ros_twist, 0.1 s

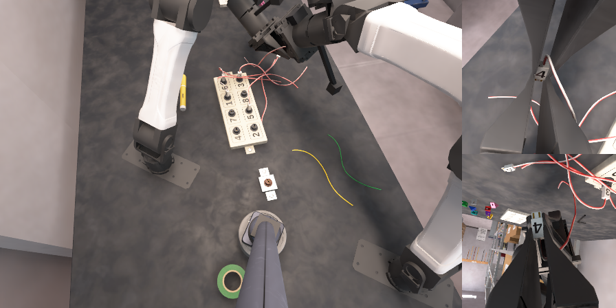R 413 101 139, 47 55 -69, -88 37 -30, 10. L 423 114 124, -18 -83 -53, -87 38 -31, 10. Camera -105 25 593, 40 19 -90, 43 -90 0

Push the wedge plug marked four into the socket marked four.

right_twist: {linear: {x: 0.000, y: 0.000, z: 0.000}, angular: {x: 0.00, y: 0.00, z: 0.00}}
right_gripper: {position: 0.000}
left_twist: {linear: {x: 0.000, y: 0.000, z: 0.000}, angular: {x: 0.00, y: 0.00, z: 0.00}}
left_gripper: {position: 0.025}
